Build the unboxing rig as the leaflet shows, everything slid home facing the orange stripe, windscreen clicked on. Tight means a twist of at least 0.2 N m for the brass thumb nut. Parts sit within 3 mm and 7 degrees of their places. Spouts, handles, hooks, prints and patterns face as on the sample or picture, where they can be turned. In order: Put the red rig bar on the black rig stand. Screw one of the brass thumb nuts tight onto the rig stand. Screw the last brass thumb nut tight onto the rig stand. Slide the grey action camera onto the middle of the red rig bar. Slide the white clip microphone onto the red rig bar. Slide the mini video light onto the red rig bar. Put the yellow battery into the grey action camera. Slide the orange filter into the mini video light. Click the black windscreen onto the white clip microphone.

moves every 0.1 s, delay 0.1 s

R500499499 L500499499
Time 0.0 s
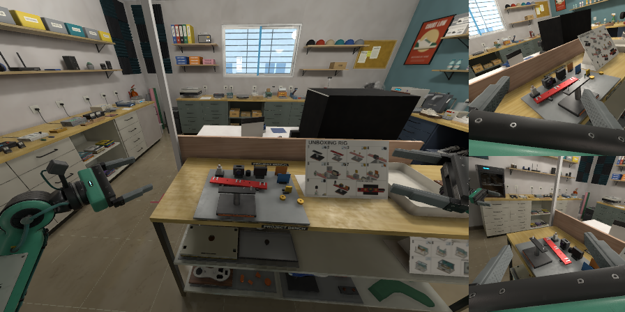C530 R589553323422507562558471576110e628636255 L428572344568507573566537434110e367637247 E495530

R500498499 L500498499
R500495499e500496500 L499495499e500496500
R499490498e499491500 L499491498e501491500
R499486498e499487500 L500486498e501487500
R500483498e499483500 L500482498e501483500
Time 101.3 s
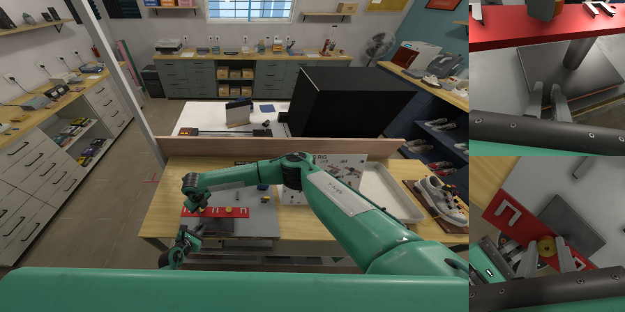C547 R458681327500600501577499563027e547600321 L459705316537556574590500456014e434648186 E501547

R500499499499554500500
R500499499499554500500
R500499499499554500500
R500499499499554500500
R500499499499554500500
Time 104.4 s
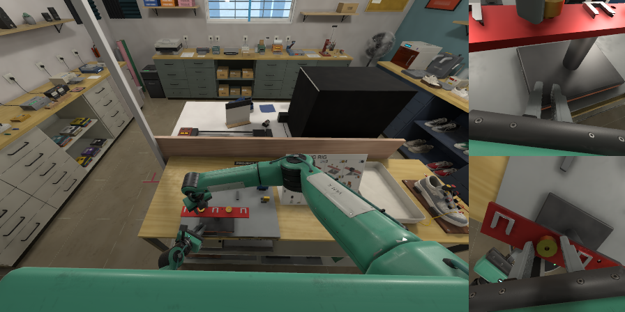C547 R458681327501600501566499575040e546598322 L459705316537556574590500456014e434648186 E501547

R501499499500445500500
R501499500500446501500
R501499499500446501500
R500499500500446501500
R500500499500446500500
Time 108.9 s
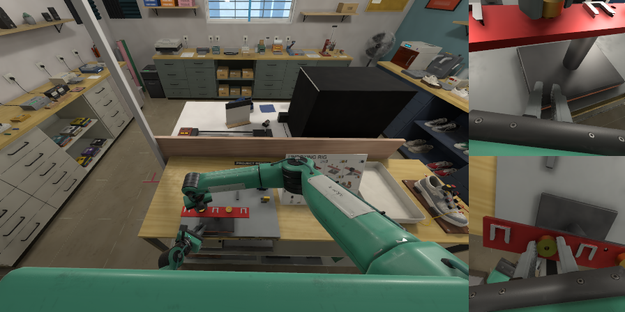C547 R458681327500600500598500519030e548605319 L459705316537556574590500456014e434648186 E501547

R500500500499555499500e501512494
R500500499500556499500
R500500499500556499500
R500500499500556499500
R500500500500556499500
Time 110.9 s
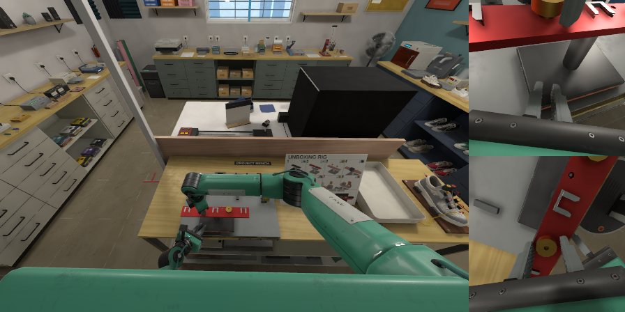C547 R457681327500600500570500429040e549610316 L459705316537556574590500456014e434648186 E501547

R501499500500446501500
R501499500500446500500
R500499499500450500500
R500500500500469501500
hold
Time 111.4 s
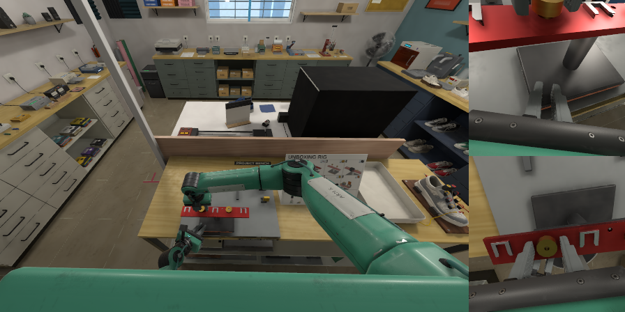C547 R458681327500600500598500517040e548603319 L459705316537556574590500456014e434648186 E501547

R501499499500499500500
R501499499500500500460
hold
hold
hold
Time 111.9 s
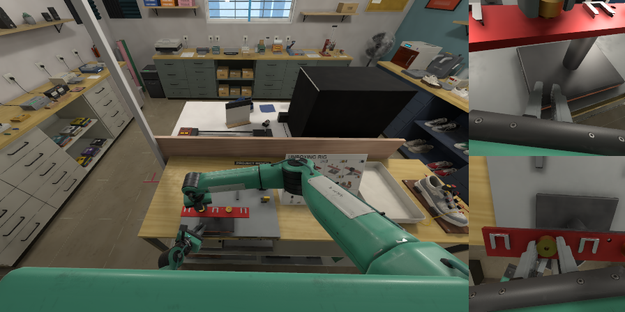C547 R458681327500600500598500521029e548603320 L459705316537556574590500456014e434648186 E501547

R500499500500504500500
R500499500500523500500
R500499499500544500500
R500499499500553499500
R500500499499551500500
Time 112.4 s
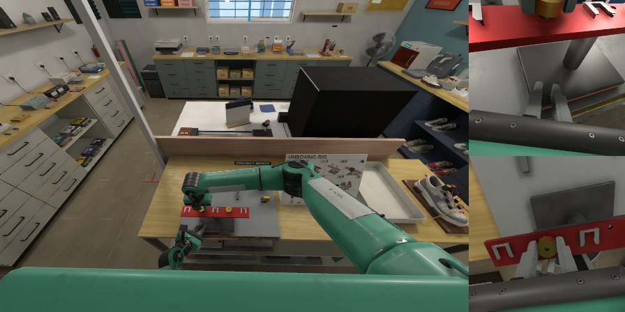C547 R458681327500600500598500479029e548607317 L459704316537556574590500456014e434648186 E501547

R500500499500533500500
hold
R500500499500503499500
hold
R500500499500501500511
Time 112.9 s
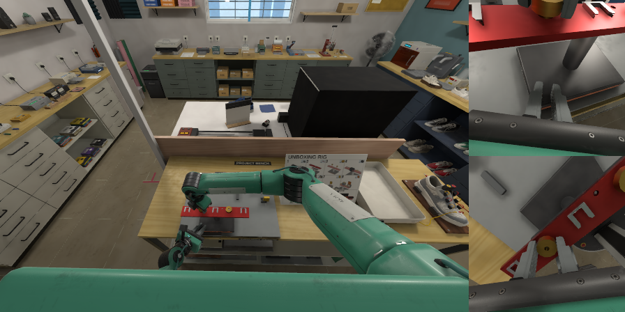C547 R458681327500600500582500443029e549610316 L459705316537556574590500456014e434648186 E501547

L499503498
R500499499 L498499498
R501493499 L498495496
R502487499 L497490491
R505481497 L494484485500500500500
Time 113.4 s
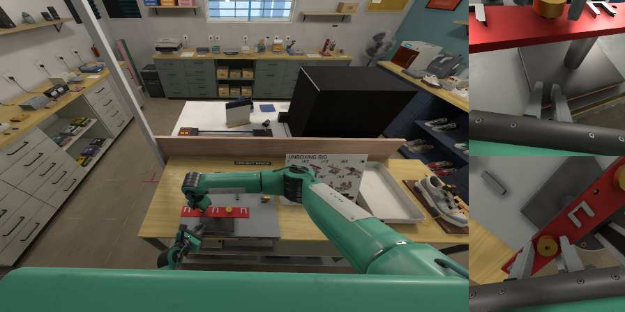C547 R458679327500600500582500443040e550609316 L458703314537557573590500456014e435647183 E501547

R510477494 L492479481
R524482488 L493470483
R539491482 L495461487
R546496480e544497500 L496456489
R547496479 L497453489
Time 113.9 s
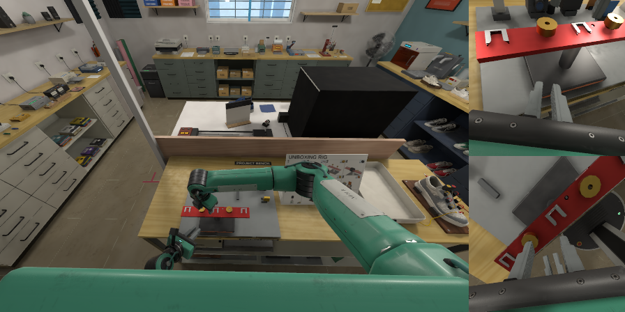C547 R471671321500600501582501443040e566606318 L454687306537557573590500455014e436640174 E501547

R546496479499500499500 L496453489
R545496479 L495454489
R544495479 L495457490
R544495479 L497463492
R545496479 L498474494
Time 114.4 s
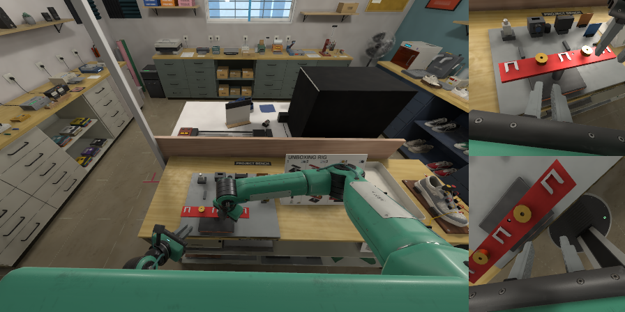C547 R495669310500600500582500443040e590605314 L451663301537557573589500455014e437636168 E501547

R545496478e544492486 L499484496
R545496478e543490484 L499492498
R544495479e544490480
R544495479e544490476
R543496480e543488474
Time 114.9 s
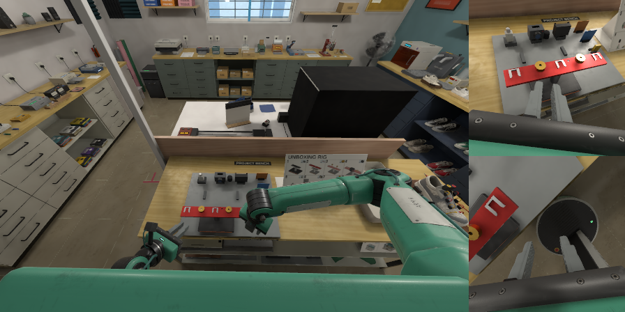C547 R520667299500600500582500443040e614600303 L450656300537557573589500455014e436635168 E501547

R540496481e539487474
R535496483e534488475
R525497487e524490481
R514498492500500500500
R506499496 L499500499
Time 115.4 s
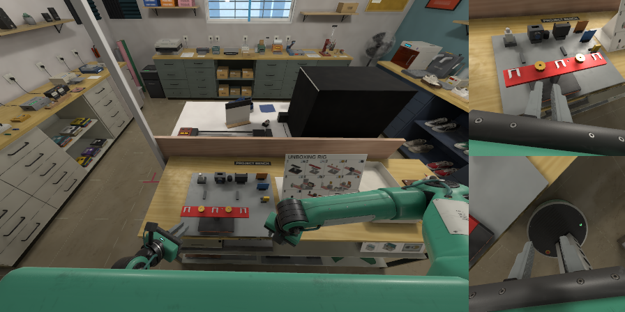C547 R538665291500600500582500443040e630594292 L450657300537557573589500455014e436636168 E501547

hold
hold
hold
hold
L501498500
L504496504502501498500
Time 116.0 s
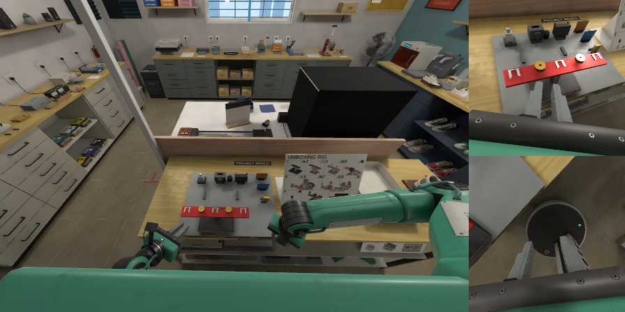C547 R539665291500600500582500443040e631594291 L450657300537557573589500455014e437636168 E501547

L509493508505502496500
L513489513507503495500
L518484517508504493500
L522480520510505491500
L525475522512506490500
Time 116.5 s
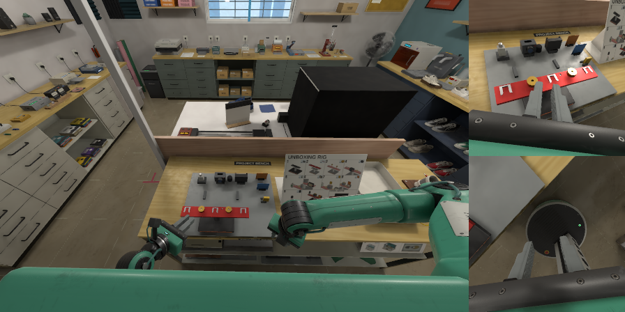C547 R539665291500600500582500443040e631594291 L458651307546545577587497450014e434641174 E501547

L527471523513506488500
L529467523514506486500e483517528
L530463523515507485500e479517533
L529461523514507484500e479517537
L527460522513507483500e479516541
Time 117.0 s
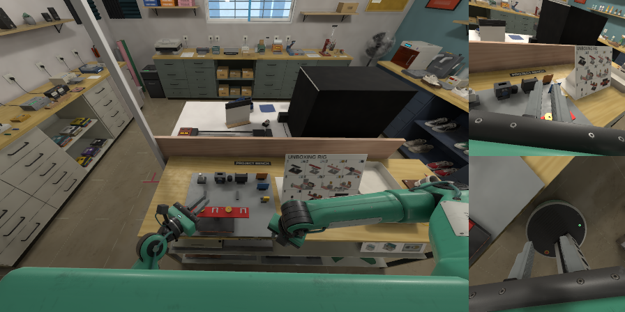C547 R539665291500600500582500443040e631594291 L474633321562511578579490439014e425650191 E501547

L525460521512506483500e477515544
L522462520511506482500e476512547
L520465521508505482500e475509550
L516469523505504484500e474506554
L513474524502503485500e474502555
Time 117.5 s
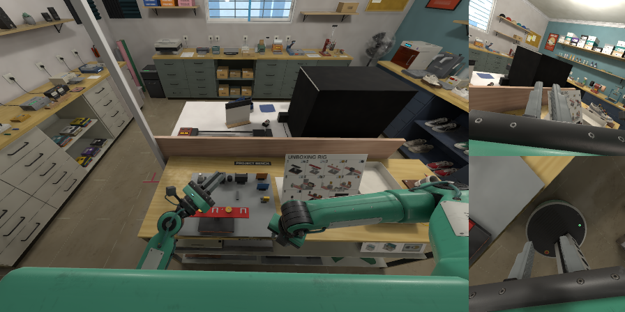C547 R539665290500600500582500443040e631594291 L487613333567475570566478428014e412656217 E501547

L511480527499502486500e475498557
L510487530497501489500e476494557
L509493533494500491500e477490557
L509499534491499493500e479486556
L510505533489498496500e480482555
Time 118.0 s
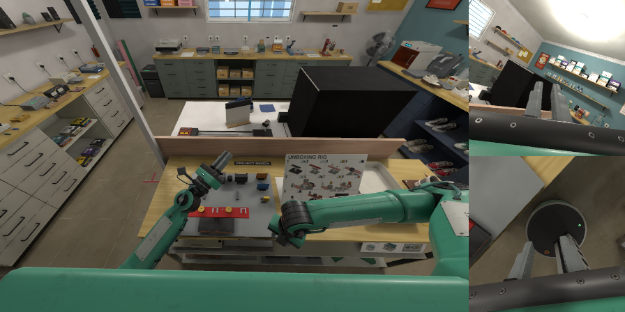C547 R539665290500600500582500443040e631594290 L493606350562465570558460429014e400652248 E501547

L513511530488497499500e483480553
L516515527486497501500e487478552
L517520524485497504500
L517525520486496507500
L514529517486496510500e495473545
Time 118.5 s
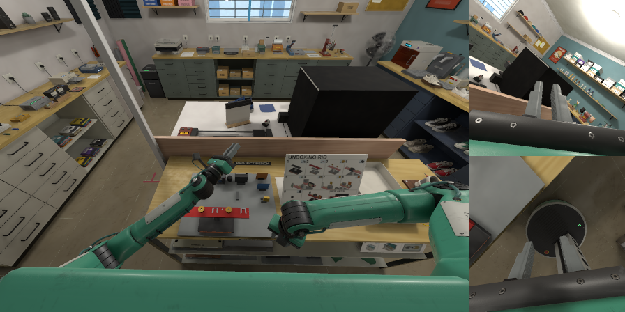C547 R539665290500600500582500443040e631594290 L502615366558485580563445445014e394640274 E501547

L510532514486495512500e494469544
L503534513486494514500e495468541
L497535512487494515500e496469537
L490535511488494516500e496469533
L484533510489493517500e497470529
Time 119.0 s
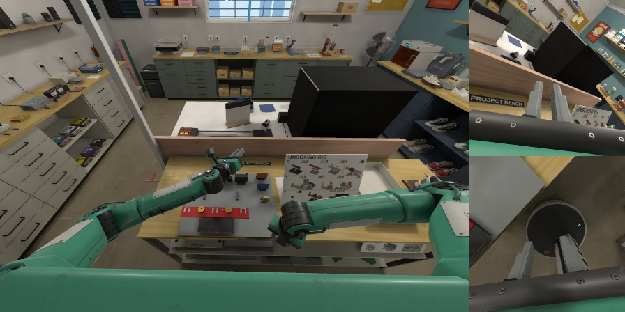C547 R539665290500600500582500443040e631594290 L504634374548520586581452466014e391624294 E501547

L478531508489493518500e498470526
L474527508490493518500e498471523
L472523507492492516500e498473520
L471519506493492515500e499476517
L471516505493493514500e499478514
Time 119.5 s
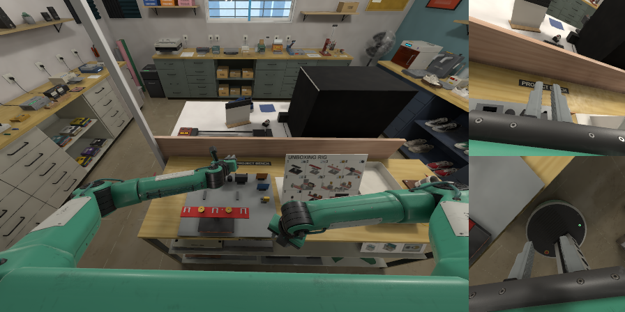C547 R539665290500600500582500443040e631594290 L491650379524547585596477485014e390609306 E501547

L473512504494494512500e499481512
L475508503496495511500e499483510
L479506502497496509500e500487507
L484504501497496506500e501491505
L489502500498497504500e501494504
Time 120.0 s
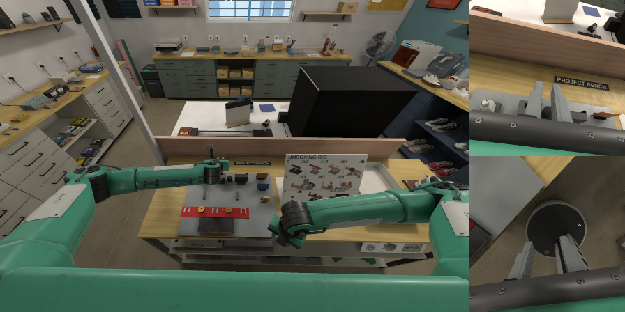C547 R539665290500600500582500443040e631594290 L478656382505557582600497496014e389601310 E501547

L495500499
L498499499500500501500
hold
L500499499
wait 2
L500504499500500500540
